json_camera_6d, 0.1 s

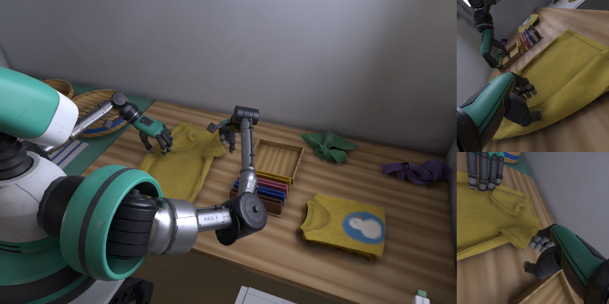R 0 -22 1227, 2 74 67, -40 -61 68, 34, tips 15 22 124, 21 71 126, 4 71 125, -12 72 122, -27 74 109. L -250 -2 1261, 17 78 60, -93 -9 37, 34, tips 15 -22 124, 21 -71 126, 4 -71 125, -13 -72 122, -27 -74 109. Base. Camera 1680, -3 -76 -65
{"right": {"position": [0.000, -0.022, 1.227], "rotation": [-0.916, 0.284, -0.283, -0.400, -0.611, 0.683], "gripper": 0.034, "thumb": [0.015, 0.022, 0.124], "index": [0.021, 0.071, 0.126], "middle": [0.004, 0.071, 0.125], "ring": [-0.012, 0.072, 0.122], "little": [-0.027, 0.074, 0.109]}, "left": {"position": [-0.250, -0.002, 1.261], "rotation": [-0.341, 0.619, -0.708, -0.926, -0.089, 0.368], "gripper": 0.034, "thumb": [0.015, -0.022, 0.124], "index": [0.021, -0.071, 0.126], "middle": [0.004, -0.071, 0.125], "ring": [-0.013, -0.072, 0.122], "little": [-0.027, -0.074, 0.109]}, "base": [0.000, 0.000, 0.000]}

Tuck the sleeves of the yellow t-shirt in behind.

{"right": {"position": [0.000, -0.022, 1.227], "rotation": [-0.916, 0.284, -0.283, -0.400, -0.611, 0.683], "gripper": 0.034, "thumb": [0.015, 0.022, 0.124], "index": [0.021, 0.071, 0.126], "middle": [0.004, 0.071, 0.124], "ring": [-0.012, 0.072, 0.122], "little": [-0.027, 0.074, 0.109]}, "left": {"position": [-0.250, 0.001, 1.265], "rotation": [-0.339, 0.621, -0.707, -0.926, -0.088, 0.366], "gripper": 0.034, "thumb": [0.015, -0.022, 0.124], "index": [0.021, -0.071, 0.126], "middle": [0.004, -0.071, 0.125], "ring": [-0.012, -0.072, 0.121], "little": [-0.028, -0.074, 0.109]}, "base": [0.000, 0.000, 0.000]}
